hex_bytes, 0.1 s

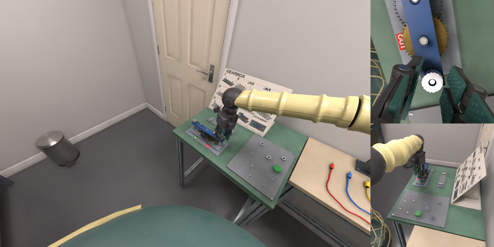R 192 545 486, 0 100 2, 96 0 28, 33. Camera 641, 0 69 73, 100 0 0

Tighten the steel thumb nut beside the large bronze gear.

8008008008068027C2B4A
